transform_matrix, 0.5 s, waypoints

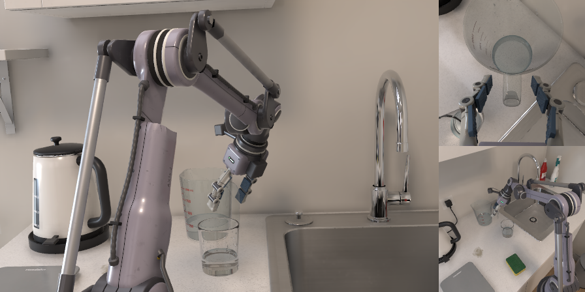R 547 -87 99, 37 36 -86, 69 -72 0, 69. Camera -575 -153 430, 98 7 -19, 6 -100 -5
matrix: 0.618 0.693 0.371 0.547 0.593 -0.721 0.360 -0.087 0.517 -0.002 -0.856 0.099; gripper: 0.069

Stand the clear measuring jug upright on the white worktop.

matrix: 0.618 0.694 0.370 0.524 0.592 -0.720 0.362 -0.109 0.517 -0.004 -0.856 0.143
